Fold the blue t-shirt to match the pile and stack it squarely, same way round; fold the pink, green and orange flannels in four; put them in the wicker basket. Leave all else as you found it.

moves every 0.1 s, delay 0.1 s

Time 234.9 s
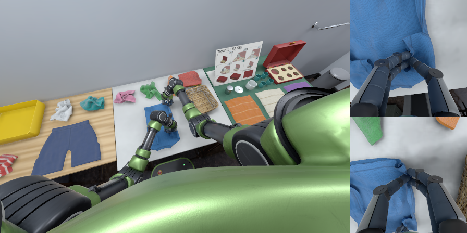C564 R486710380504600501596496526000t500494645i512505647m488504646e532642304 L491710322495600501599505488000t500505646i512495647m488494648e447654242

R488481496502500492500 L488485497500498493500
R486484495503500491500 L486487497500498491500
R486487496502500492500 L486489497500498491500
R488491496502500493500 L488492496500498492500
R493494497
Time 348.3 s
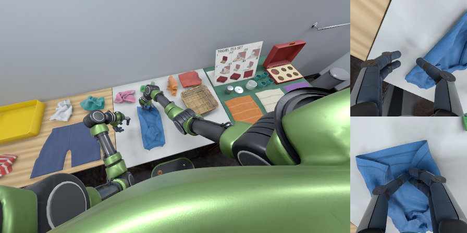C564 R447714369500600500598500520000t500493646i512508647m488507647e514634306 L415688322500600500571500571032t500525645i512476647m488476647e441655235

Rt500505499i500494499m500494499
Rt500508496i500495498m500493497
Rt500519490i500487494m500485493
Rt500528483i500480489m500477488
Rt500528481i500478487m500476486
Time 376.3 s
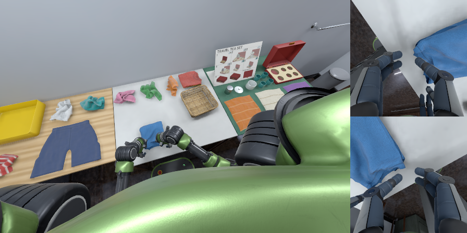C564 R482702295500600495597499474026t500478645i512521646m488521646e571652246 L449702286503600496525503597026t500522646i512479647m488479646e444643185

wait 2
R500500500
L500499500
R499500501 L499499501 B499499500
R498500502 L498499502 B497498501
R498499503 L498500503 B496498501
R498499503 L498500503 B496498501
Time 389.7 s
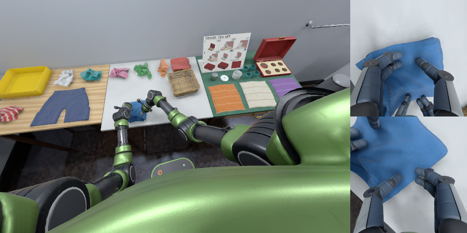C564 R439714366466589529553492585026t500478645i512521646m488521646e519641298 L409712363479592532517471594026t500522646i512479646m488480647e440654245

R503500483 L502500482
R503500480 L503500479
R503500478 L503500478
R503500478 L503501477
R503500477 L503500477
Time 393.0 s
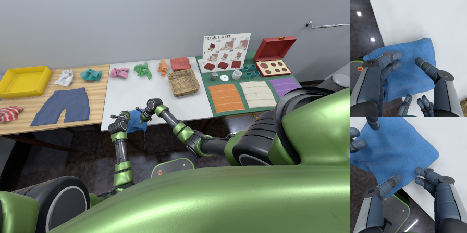C564 R442706346466589530553492585026t500478645i512521646m488521646e529650282 L411705343479592532517472594026t500522646i512479646m488478647e445655226

hold
hold
R500496498503499499500t500491500i500509500m500510500 L500496498501500499500t500509500i500492500m500492500
R501492497505497498500t500485500i500515500m500515500 L500493497502499498500t500517500i500484500m500483500
R501488494509495496500 L499490494503498497500i500485500m500485500
R501485492511493495500 L499489491504498497500
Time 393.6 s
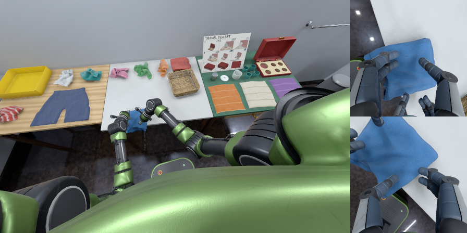C564 R442704345467589533550487585050t500466645i512533646m488533646e530650280 L411703342480592533516470594052t500536646i512466647m488466647e445655224

R501485489514492494500i500503500 L498488489504498496500
R501486487515492493500 L498489487505498495500
R502489485516492493500 L498491485505498495500
R502491484516491492500 L499493485505497495500
R502493483516491492500 L500495484506497495500
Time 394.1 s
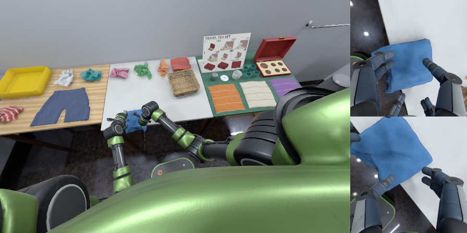C564 R442699341471583548538464585055t500463645i512536646m488535646e532652275 L410699337485591539510462592059t500539645i512463646m488463647e448654219

R502495482516491492500 L500497484506497495500
R502498481515491494500 L500499482505497495500
R502500480514491495500 L500500482505497496500
R502505479512490496500 L501504480504497497500
R500508477511490496500 L502508480504498498500
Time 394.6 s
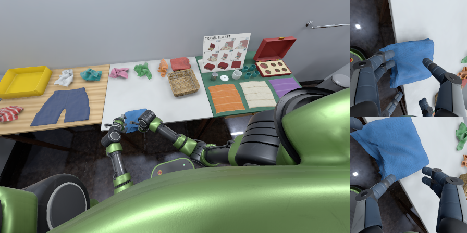C564 R443698334471574561522444580055t500463645i512536646m488535646e536654268 L410699330490589545504455589059t500539645i512463646m488463647e453653212

R500512476509490497500 L502511480504498499500
R499514476508491497500 L502513480504498499500
R499514479507493498500 L502513483504498500500
R499512482505494499500 L501511485503498500500
L501507491
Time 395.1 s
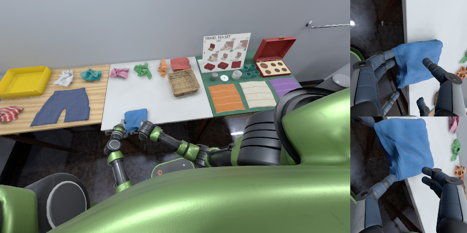C564 R442704325466568565510434574055t500463645i512536646m488535646e540655264 L411704323490586550501450587059t500539645i512463646m488463647e457651205

R500503494501498500500
hold
hold
hold
R501499500501500500500t500496500i500505500m500505500 L501499500501500500500t500504500i500496500m500496500
Rt500490500i500510500m500510500 L501500500502499500500t500511500i500489500m500488500
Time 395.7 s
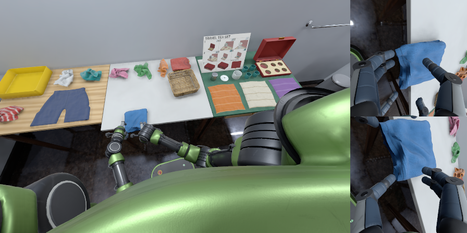C564 R442705323465567565509433574056t500463645i512536646m488536646e541655264 L411705322489586550500450586059t500539645i512462646m488463647e458650205

R502500500502499500500 L501501500504499501500m500489500
R503501500503498501500m500506500 L501502500505498501500
R503503501504498501500 L501503501506498501500i500497500
R503504501504497501500 L501504501506498501500
R503505501504497501500 L501505501507498502500
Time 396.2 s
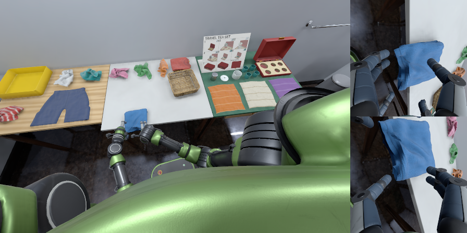C564 R442705324464565567508431572074t500454645i512545646m488545646e542655263 L411706323487583555499445583081t500549646i512452647m488451647e458650204

R503506501504497501500 L500506500507498502500
R503507502504498501500 L501508499507498502500
R502508501504498501500 L500509499506498501500
R502512501503498500500 L501511499506498501500
R502516501503497500500 L500513500505499501500
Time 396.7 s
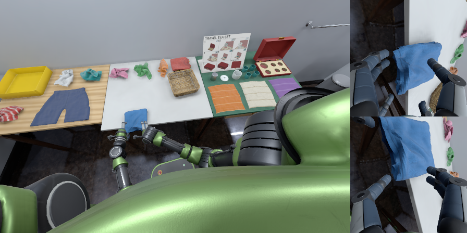C564 R443708325460561569506427568075t500453645i512545646m488545646e544655262 L411709323484577562498437578081t500549646i512452647m488451647e458650203

R502519501503497500500 L500516500505499501500
R502521501 L500517500505499501500
R502519502503498501500 L500517499505499501500
R502517503502498501500 L500515500505499501500
R501513506502498501500 L499512503504500501500
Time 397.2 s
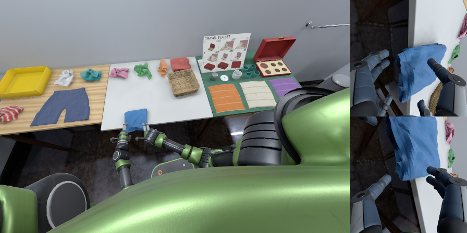C564 R443716326458558570504424565075t500453645i512545646m488545646e545655262 L411716323482572567497431573081t500550646i512452647m488451647e457650205

R501509509 L499509507
R499505514 L499506513
R499503518 L500504517
R498500519 L500501519
R498498518 L500499517
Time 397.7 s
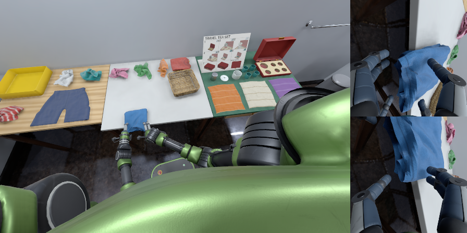C564 R443719331456557570504423564075t500453645i512545646m488545646e542655264 L410719328482570569498429571081t500550646i512452647m488451647e454652209

R498495515 L500496516
R498493514 L500494514
R498492511 L501494512
R498493508 L501494509
hold
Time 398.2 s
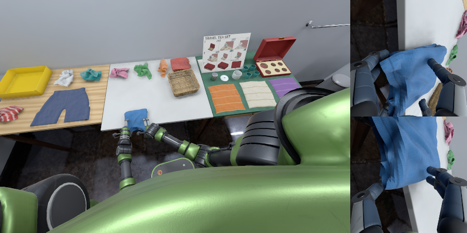C564 R442717337456557570504423564075t500453645i512545646m488545646e539654266 L410718335482570569498429571081t500550646i512452647m488451647e451653213

R500497502
hold
hold
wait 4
Rt500507500i500493500m500493500 L501498499t500493500i500507500m500506500
R500498498t500513500i500488500m500488500 L501497498t500488500i500512500m500512500
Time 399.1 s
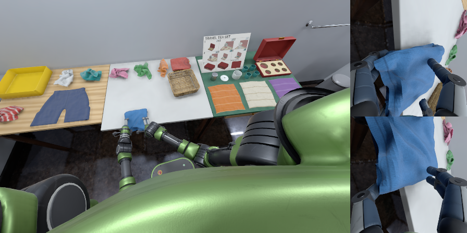C564 R442717338457557570504423564074t500454645i512545646m488545646e539654266 L410717335482570569498429571081t500549646i512452647m488451647e451653213

R500497498t500512500i500488500m500488500 L501497497t500488500i500512500m500512500
R500496498t500512500i500488500m500488500 L501497497t500488500i500512500m500512500
R501496498t500504500i500497500m500497500 L501497497t500488500i500512500m500512500
R501496498t500508499i500494499m500494499 L501496497t500493500i500507500m500508500
R501497497t500503500i500497500m500497500 L500496497t500489497i500509498m500509498
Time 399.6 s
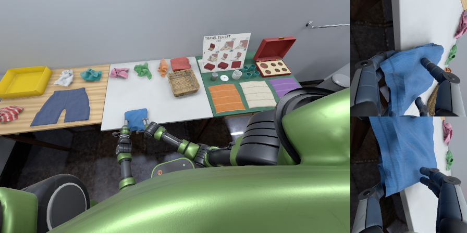C564 R442716338456557570504423564045t500469645i512531646m488531647e539654266 L410716335482570569498429571044t500531646i512470647m488469647e452653212

R500497498t500504500i500496500m500495500 L500496498t500478492i500517495m500517495
R500497498t500501500i500499500m500499500 L500496498t500471488i500523493m500523493
R500496498t500512497i500491498m500491498 L501496498t500480492m500518495
R500496498t500501500i500497500m500498500 L500495499t500494499i500510498m500511498
R501496498t500506498i500495499m500494499 L500496499t500502504i500503501m500506500
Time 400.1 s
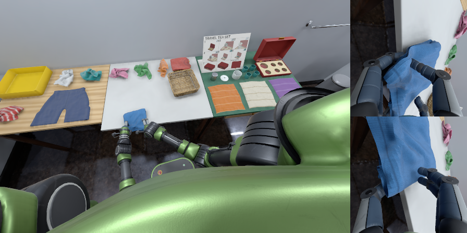C564 R441714337457557570504423564028t500478644i512524645m488524645e539654266 L410715334482570569498430571004t500507638i512487642m488483643e452653211

R501497498t500495502i500502501m500502501 L500496499t500505505i500499502m500503501
R500497498 L501496498t500507504i500498502m500500501
R500497497 L501496498t500504502i500499501m500502500
R500496497 L501496497t500502501m500502500
R500496497 L501496497t500501501i500499500m500500501
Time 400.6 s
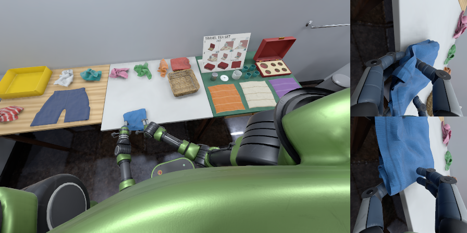C564 R441713336457557570504423564033t500474646i512524646m488524646e540654266 L410714333482570569498430571012t500514643i512485645m488484645e453652209

R500496498 L501496497t500502501i500499501
hold
R501498499
L500499499t500501501
hold
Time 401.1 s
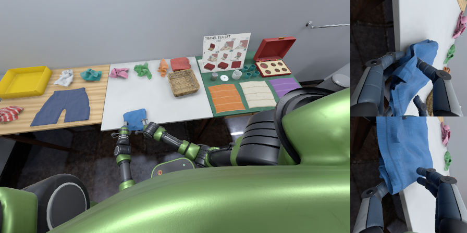C564 R441712336457557570504423564034t500474646i512525646m488525646e540654265 L410713332482570569498429571016t500517645i512484646m488483646e453652209

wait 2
R500499499t500506499i500496500m500496500 Lt500493498i500505499m500505499
R499500498t500506499 Lt500486494i500510496m500511496
R498500498t500505500i500496500m500496500 Lt500486494i500511496m500511496
R497500498t500504500i500496500m500496500 Lt500489496i500509497m500510497
R497500499t500504500i500496500m500496500 Lt500489496i500509497
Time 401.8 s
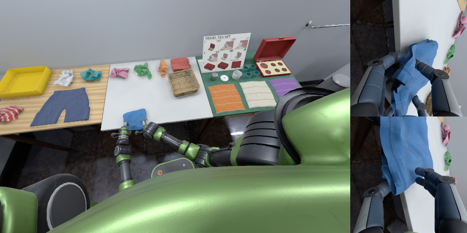C564 R441712336456557570504423564024t500479645i512521646m488521646e540654266 L410713332482570569498429571005t500510643i512489645m488488645e453652209

R498501499t500504500i500496500m500496500 Lt500489495i500509497m500510497
Rt500504500i500496500m500496500 Lt500487494i500510496m500511496
R500500499t500504500i500496500m500496500 Lt500486493i500511496m500512495
Rt500504500i500496500m500496500 Lt500485493i500512496m500513495
Rt500504500i500496500m500495500 Li500512495
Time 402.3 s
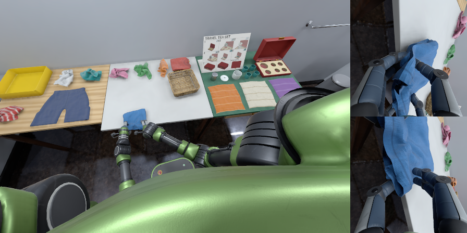C564 R440713335456557570504423564012t500485645i512515646m488515646e539654266 L410713332482570569498429571004t500510643i512490645m488488645e453652209

Rt500504500i500496500m500495500 Lt500484492i500513494m500514494
Rt500505500i500496500m500495500 Lt500483491i500514494m500515494
Rt500505500i500495500m500495500 Lt500482491
Rt500505500i500495500m500494500 Lt500481490m500516493
Rt500502499i500494499m500493499 Li500515493
Ri500493499m500492499 Lt500480489i500516493m500517493
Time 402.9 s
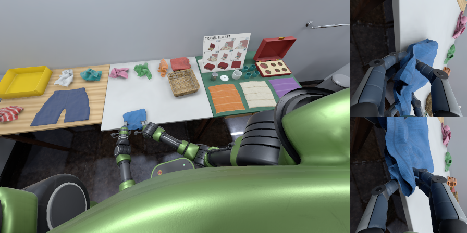C564 R440713335456557570504423564004t500489647i512511648m488510648e539654266 L410713332482570569498429571003t500510643i512490645m488488645e453652209

Ri500492499m500491499 Lm500517492
Rt500503499m500491498 Lt500479488i500517492m500518492
Ri500492499 Lt500478488
Rt500510496i500492496m500491496 Lt500478487m500519491
Rt500521490i500484492m500483492
Rt500530483i500477487m500475486
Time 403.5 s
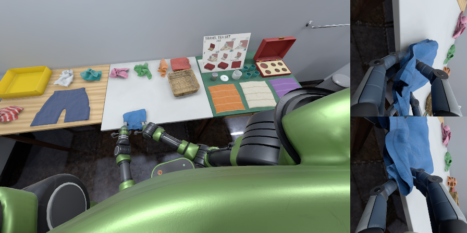C564 R440713336456557570504423564002t500487647i512506648m488506649e539654266 L410713332482570569498429571003t500510643i512490645m488489645e453652209

Rt500532481i500476486m500474485 Li500518492
Rt500531482
R501499499
R501497499499501500500 L501496500
R501494500498501499500 L501493500499500500500
R501490501496502499500 L501489501498501500500
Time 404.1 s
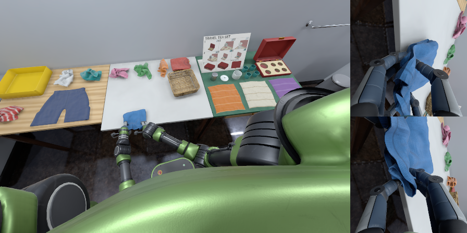C564 R440712335457557570504424565000t500488646i512506647m488505648e539654266 L410712332482570569498430571003t500510643i512490645m488489645e453652209

R500487502495503499500 L500487501496501500500
R500485503494504500500 L500485502495501500500
R500484503494504500500 L499484502495501500500
R501484503494505500500 L500484503495502500500
R501484503493505500500 L499485503494502500500
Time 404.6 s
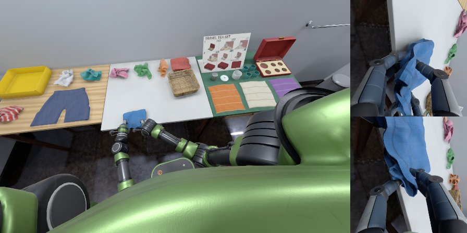C564 R440707337461563567506429570000t500488646i512505647m488505648e537654268 L410707333483574565499434575003t500510643i512490645m488489645e453652208

R501485503493505501500 L499486503494502500500
R500486504493504501500i500477487 L499486503494501500500
R500487504493504501500 L500488503494501500500
R500489504494504500500 L500489503494501500500
R501491503495504500500 L500492502495501500500
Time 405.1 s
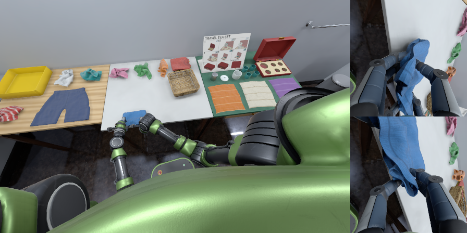C564 R440702338464569563512436576000t500488646i512505647m488505648e534653270 L410702335485579559501441580003t500509643i512490645m488489645e452653210

R501493502496503500500 L499494501t500478488
R501495501 L500496500498500500500
L500497500
hold
hold
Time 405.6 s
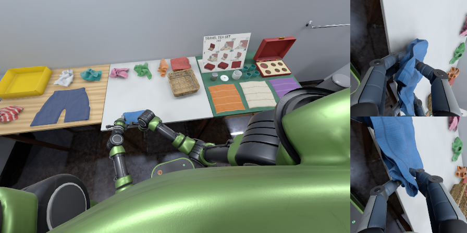C564 R440700339466572561514440579000t500488646i512505647m488505648e533653271 L409700335485582555501444583003t500509643i512490645m488489645e452653211

hold
hold
hold
hold
L502499500
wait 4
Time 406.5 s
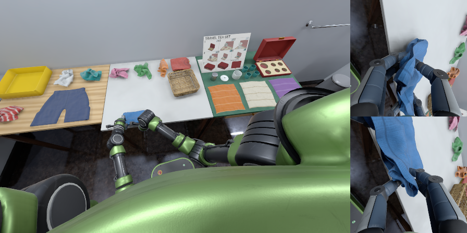C564 R440700339466572561514440579000t500488646i512505647m488505648e533653271 L410700336485582555501444583003t500509643i512490645m488489645e452653211

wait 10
R500497501498500501500 L501497500499501500500
R500494503496501502500 L501495501498501501500
R500490506493502504500 L501491503496501502500
R500488507490502505500 L501488504494501502500
R500485509488503506500 L500484506493501503500
R500483510487503506500 L500483507492501503500i500518491
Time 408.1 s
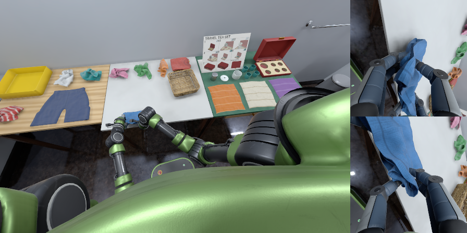C564 R440697341464575555518447583000t500488646i512505647m488504648e532652274 L410697337484584551504448586003t500509643i512490645m488489645e450653213

R500482510486503506500 L499482509492501503500
R500481510486503506500 L499481510492501503500
R500480511486503507500 L499480511492501503500
R500480511486503507500 L499479512492501503500
R500480511486503507500 L499479513492501503500
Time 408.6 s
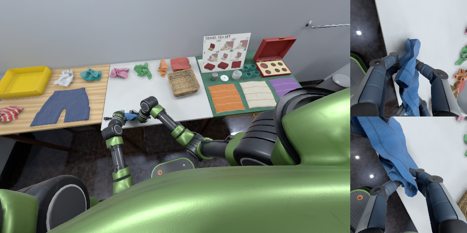C564 R439690345459581541526467591000t500488646i512505647m488504648e529650280 L409690341481589542507459591002t500509643i512490645m488489645e447655221

R500479511486504506500 L500479514492502504500
R499478511488507505500 L499478515493504504500
R499477510490510504500 L499476517493507504500
R499475510491512503500 L499474519493509503500
R499474510491513502500 L500473521493510503500
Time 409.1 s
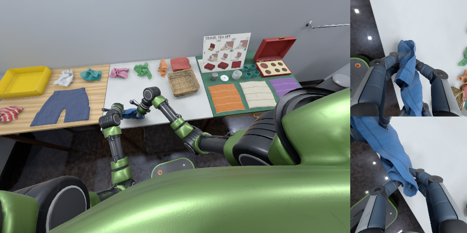C564 R439681349456584530536486592000t500488646i512505647m488504647e526648286 L408681347478592533514470594002t500509643i512490645m488489645e443655233

R499473510491513502500 L500474522493510503500
R499474510491513502500 L500474524493509504500
R500476510491513502500 L500476524493509504500
R500478509491513502500 L500477523493510504500
R500480508493514503500 L500480521494511504500
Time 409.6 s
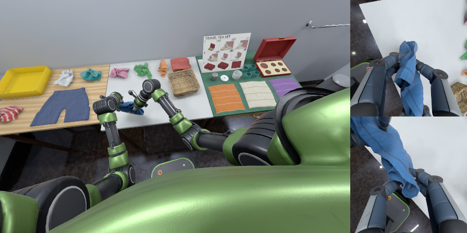C564 R438670354459587527553499585000t500488646i512505647m488504647e524646291 L408671356477594526528480594002t500509643i512490645m488489645e438653249

R499482506494514503500 L501481521495512504500
R499483506495515503500 L502483520496513504500
R499484506496515503500 L503484520497514504500
R499486505496515504500 L504486520497514504500
R498487505496515504500 L504487520497514504500
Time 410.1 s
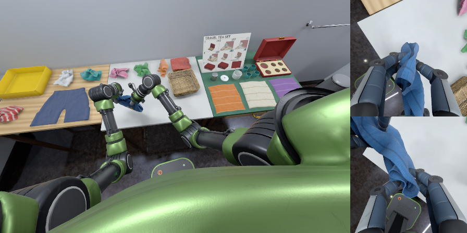C564 R438664357461588528570508571000t500489646i512505647m488504647e523645291 L408664365476594524546489588002t500508643i512490645m488489645e435649262

R499488504496515504500 L505488520497513504500
R499488504496515503500 L505488519497513504500
R499489504496515503500 L505489518497513504500
R498491504496515503500 L505490518497514504500
R497492504496515504500 L506492518498514504500
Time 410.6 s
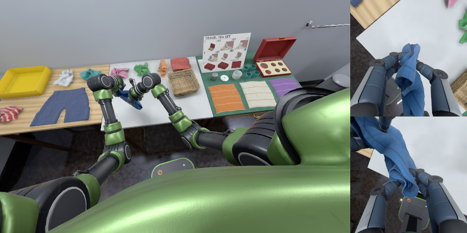C564 R437659359463588531583516554000t500489646i512505647m488504647e523646290 L410659374476594524562496578002t500508643i512490645m488489645e433645272

R497493504497515504500 L506493517498515504500
R497493504498515503500 L507493516499515504500
R497494504499515503500 L507494516499515504500
R497495503499516503500 L507494516500515504500
R497495503498516503500 L507495515500515504500
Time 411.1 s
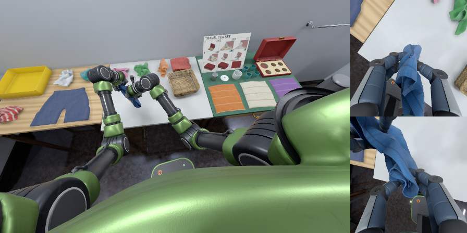C564 R435656362467588535592521534000t500489646i512505647m488504647e523646289 L413657381476593527578502563002t500508643i512490645m488489645e432640279

R496496503498515503500 L507496514500514503500
R496496503499514502500 L507496513500513503500
R496497502499511502500 L507497511500511502500
R497498501500509502500 L506498508500509502500
hold
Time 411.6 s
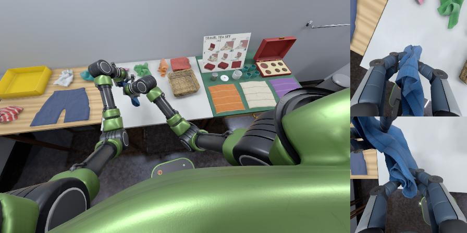C564 R433655363471588539596525515000t500489645i512505647m488504647e522646287 L415655387477592532588506547001t500508643i512490645m488489645e431637284

L502499501
R501499499500501500500
hold
hold
hold
hold
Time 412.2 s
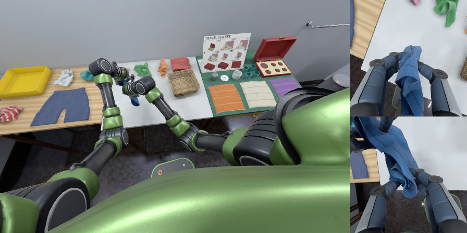C564 R433655363472587540596526511000t500489645i512505647m488504647e522646287 L416655388477592532589506544001t500508643i512490645m488489645e431636285

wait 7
B503500498
B509501494
B516502489
B523503484
B529503479
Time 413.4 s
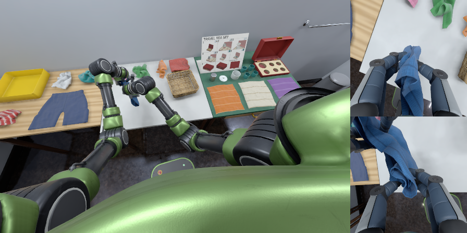C564 R433655364472587540596526511000t500489645i512505647m488504647e521646289 L415655389477592532589506544001t500508643i512490645m488489645e430636286

B535503476
B540504472
B545504469
B549504466
B552504464
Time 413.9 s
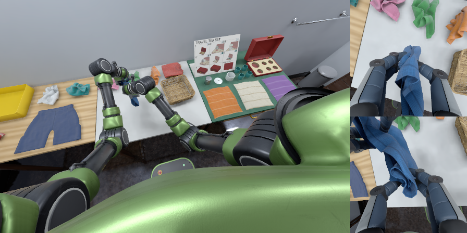C564 R433655364472587540596526511000t500489645i512505647m488504647e522646288 L416655389477592532589506544001t500508643i512490645m488489645e431636286

B554505462
B556505460
B557505460
B558505460
B557505460
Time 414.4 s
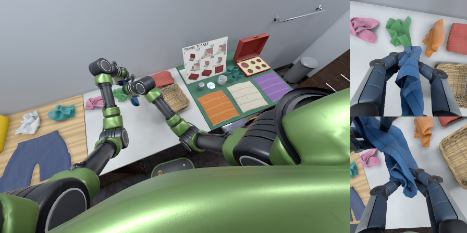C564 R433655363472587540596526511000t500489645i512505647m488504647e522646287 L416655388477592532589506544001t500508643i512490645m488489645e431636285

B556505461
B553504463
B550504465
B546504467
B542504470
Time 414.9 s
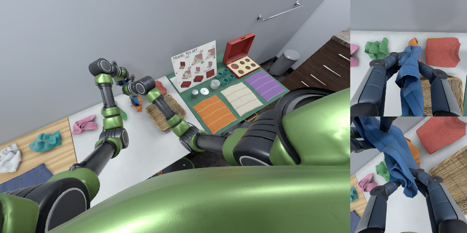C564 R433655363472587540596526511000t500489645i512505647m488504647e522646286 L416655388477592532589506544001t500508643i512490645m488489645e431637284

B537504474
B532503478
B526503482
B519502487
B512501492
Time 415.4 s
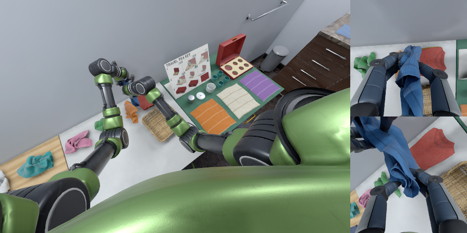C564 R433655363472587540596526511000t500489645i512505647m488504647e522646286 L416656388477592532589507544001t500508643i512490645m488489645e431637283

B506500496
hold
hold
hold
hold
